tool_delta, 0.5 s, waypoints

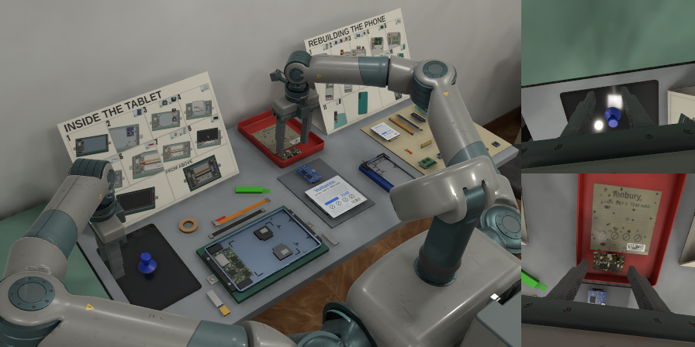R 123 976 1231, 0 100 0, 83 0 56, 78. L -303 953 756, 0 100 -1, -59 0 81, 50. Camera 1022, 2 66 75, 100 -3 0

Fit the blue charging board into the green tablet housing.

R463495488499500569500 L500500500500500500500
